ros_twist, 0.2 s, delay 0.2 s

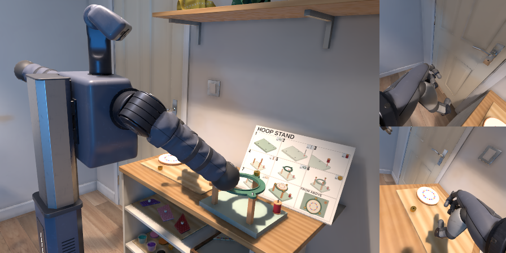R 429 85 146, 15 28 -95, 75 59 29, 23, tips 16 21 106, 16 74 108, 6 44 74, -10 40 66, -22 39 59. L 378 491 212, 68 -18 -71, -25 -97 0, 39, tips 15 -10 115, 15 -84 116, 6 -43 74, -10 -40 66, -21 -39 60. Base. Camera -348 -893 600, 64 72 -26, 76 -65 4

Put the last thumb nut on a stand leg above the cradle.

right_twist: {linear: {x: 0.000, y: 0.170, z: -0.137}, angular: {x: -0.51, y: 0.16, z: 0.52}}
right_gripper: {position: 0.023}
right_thumb: {thumb_x: 0.000, thumb_y: 0.000, thumb_z: 0.000}
right_index: {index_x: 0.000, index_y: 0.000, index_z: 0.000}
right_middle: {middle_x: 0.000, middle_y: 0.000, middle_z: 0.000}
right_ring: {ring_x: 0.000, ring_y: 0.000, ring_z: 0.000}
right_little: {little_x: 0.000, little_y: 0.000, little_z: 0.000}
left_twist: {linear: {x: 0.000, y: 0.000, z: 0.000}, angular: {x: 0.00, y: 0.00, z: 0.00}}
left_gripper: {position: 0.039}
left_thumb: {thumb_x: 0.000, thumb_y: 0.000, thumb_z: 0.000}
left_index: {index_x: 0.000, index_y: 0.000, index_z: 0.000}
left_middle: {middle_x: 0.000, middle_y: 0.000, middle_z: 0.000}
left_ring: {ring_x: 0.000, ring_y: 0.000, ring_z: 0.000}
left_little: {little_x: 0.000, little_y: 0.000, little_z: 0.000}
cmd_vel: {linear: {x: 0.000, y: 0.000}, angular: {z: 0.00}}
